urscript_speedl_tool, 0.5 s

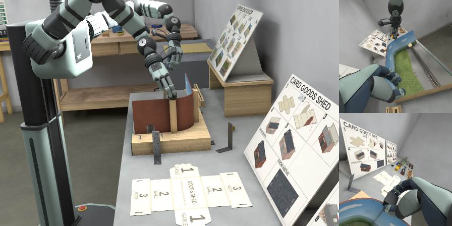R -13 397 1252, 36 92 -13, 7 -17 -98, 26, tips 13 17 104, 20 56 105, 5 56 105, -9 37 47. L -18 398 1635, -28 95 -12, -39 0 92, 16, tips 13 -25 105, 20 -54 105, 5 -54 106, -8 -33 55. Base. Camera 590, -2 35 94, 100 5 0

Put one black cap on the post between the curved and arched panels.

speedl(in_tool([-0.005, -0.003, 0.012, -0.10, 0.01, -0.04]), a=5) # right
rq_move(222) # right
set_thumb([0.000, 0.000, 0.000]) # right
set_index([0.000, 0.000, 0.000]) # right
set_middle([0.000, 0.000, 0.000]) # right
set_ring([0.000, 0.000, 0.000]) # right
speedl(in_tool([0.000, 0.000, 0.000, 0.00, 0.00, 0.00]), a=5) # left
rq_move(204) # left
set_thumb([0.000, 0.000, 0.000]) # left
set_index([0.000, 0.000, 0.000]) # left
set_middle([0.000, 0.000, 0.000]) # left
set_ring([0.000, 0.000, 0.000]) # left
set_base([0.000, 0.000, 0.000])
